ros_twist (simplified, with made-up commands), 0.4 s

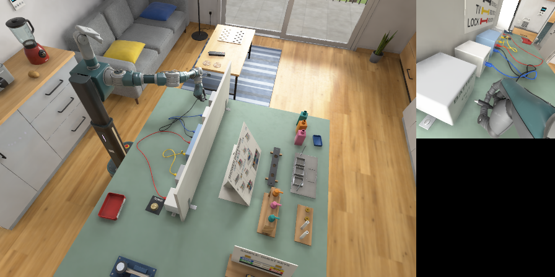R 353 -654 887, 0 -39 -92, -100 1 0, 1, tips 20 35 106, 19 57 107, 7 45 62, -10 43 55, -22 42 50. Base. Camera -1008 -1110 2289, 57 18 -80, 29 -96 -1

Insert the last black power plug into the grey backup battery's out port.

twist: {linear: {x: -0.005, y: -0.034, z: -0.019}, angular: {x: -0.02, y: -0.01, z: 0.08}}
gripper: {position: 0.000}
thumb: {thumb_x: 0.000, thumb_y: 0.000, thumb_z: 0.000}
index: {index_x: -0.001, index_y: -0.002, index_z: -0.002}
middle: {middle_x: 0.000, middle_y: 0.000, middle_z: 0.003}
ring: {ring_x: 0.000, ring_y: 0.000, ring_z: 0.000}
little: {little_x: 0.000, little_y: 0.000, little_z: 0.000}
cmd_vel: {linear: {x: 0.000, y: 0.000}, angular: {z: 0.000}}
